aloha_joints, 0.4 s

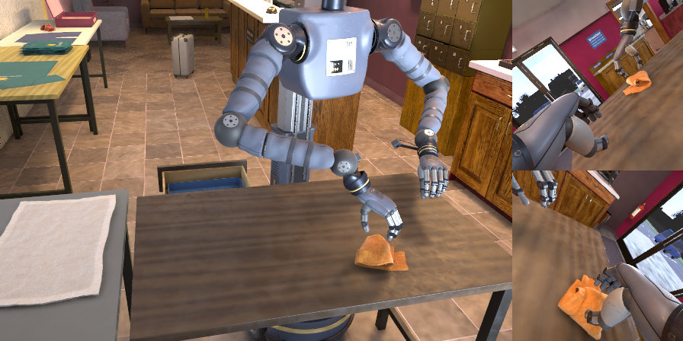R joints 38 47 -63 101 46 -42 12, 524 -156 213, 6 3 -100, 77 64 6, 47, tips 15 15 124, 21 77 125, 4 78 125, -12 78 122, -28 80 109. L joints 18 53 -64 111 -40 -16 86, 457 112 219, 42 -34 -84, -65 53 -54, 36, tips 15 -21 124, 21 -72 125, 4 -72 125, -13 -73 122, -27 -75 109. Torso joints 784. Base. Camera 1184 -952 885, -76 46 -46, 50 86 2
[0.314, 0.931, -1.117, 1.932, -0.699, -0.273, 1.498, 0.37, 0.015, -0.021, 0.124, 0.021, -0.072, 0.125, 0.004, -0.072, 0.125, -0.013, -0.073, 0.122, -0.027, -0.075, 0.109, 0.667, 0.822, -1.107, 1.755, 0.801, -0.738, 0.213, 0.49, 0.015, 0.015, 0.124, 0.021, 0.077, 0.125, 0.004, 0.078, 0.125, -0.012, 0.078, 0.122, -0.028, 0.080, 0.109, 0.784, 0.000, 0.000, 0.000]

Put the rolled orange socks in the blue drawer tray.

[0.315, 0.930, -1.117, 1.930, -0.698, -0.273, 1.498, 0.38, 0.015, -0.021, 0.124, 0.021, -0.072, 0.125, 0.004, -0.073, 0.125, -0.013, -0.073, 0.122, -0.027, -0.075, 0.109, 0.420, 0.887, -0.964, 1.846, 0.505, -0.508, 0.425, 0.49, 0.015, 0.016, 0.124, 0.021, 0.077, 0.125, 0.004, 0.078, 0.125, -0.012, 0.079, 0.122, -0.028, 0.081, 0.109, 0.784, 0.000, 0.000, 0.000]
